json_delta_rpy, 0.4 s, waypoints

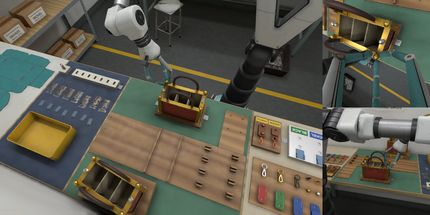R 334 -328 134, -6 40 -91, -10 -91 -40, 21, tips 0 -17 199, 14 8 199, -15 9 199. Base. Camera 773 -84 740, -44 -28 -86, -49 87 -4

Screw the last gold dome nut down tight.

{"arm": {"position": {"x": 0.4, "y": 0.1, "z": -0.3}, "rotation": {"roll": -4.8, "pitch": -19.1, "yaw": 45.7}, "grip": 0.09, "thumb": {"thumb_x": 0.0, "thumb_y": 3.0, "thumb_z": 0.0}, "index": {"index_x": -3.0, "index_y": -1.5, "index_z": 0.0}, "middle": {"middle_x": 3.0, "middle_y": -2.5, "middle_z": 0.0}}, "base": {"forward": 0.0, "left": -0.2, "turn_left": 0.0}}
